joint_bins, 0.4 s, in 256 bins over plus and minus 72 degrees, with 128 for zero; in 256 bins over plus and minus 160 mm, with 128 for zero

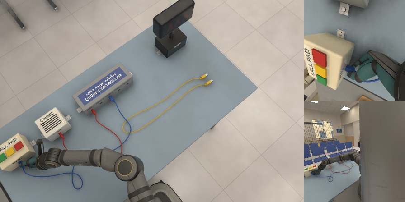R joints 25 91 74 74 111 -28 -25, 636 267 38, 49 87 -9, -2 -9 -100, 5, tips 13 28 104, 13 52 106, 5 37 53. Torso joints 531. Base. Camera 184 -82 1183, 27 -22 -94, -63 -78 0

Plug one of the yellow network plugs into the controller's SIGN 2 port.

128 128 128 128 128 128 128 31 128 125 129 127 131 127 128 127 134 128 128 128 128
